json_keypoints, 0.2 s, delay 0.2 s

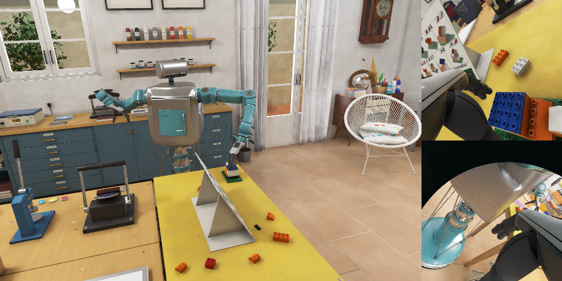R 102 -398 291, 1 0 -100, 0 100 0, 96, tips 15 -12 123, 21 106 124, 4 106 125. L 409 451 91, -1 0 -100, -89 45 0, 96, tips 15 12 123, 21 -104 125, 4 -105 125. Base. Camera 1879 526 756, -94 -14 -33, -13 99 -5
{"right": {"points": [101.6, -398.4, 410.5, 102.3, -456.4, 290.5, 102.2, -340.4, 290.5], "thumb": [15.1, -12.0, 123.1], "index": [21.2, 105.7, 124.2], "middle": [4.1, 106.2, 125.3]}, "left": {"points": [409.7, 450.9, 211.5, 357.1, 476.6, 91.7, 460.8, 424.6, 91.2], "thumb": [15.1, 11.9, 123.1], "index": [21.0, -103.7, 124.9], "middle": [4.0, -104.5, 125.2]}, "base": [0.0, 0.0, 0.000]}

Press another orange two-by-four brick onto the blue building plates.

{"right": {"points": [101.6, -398.4, 410.5, 102.3, -456.4, 290.5, 102.3, -340.4, 290.5], "thumb": [15.0, -11.9, 123.1], "index": [21.2, 105.6, 124.3]}, "left": {"points": [438.6, 422.7, 215.3, 393.8, 442.6, 95.6, 482.1, 402.1, 95.1], "thumb": [15.2, -1.8, 124.3], "index": [21.0, -89.8, 125.8], "middle": [4.0, -92.8, 125.4]}, "base": [0.0, 0.1, 0.000]}
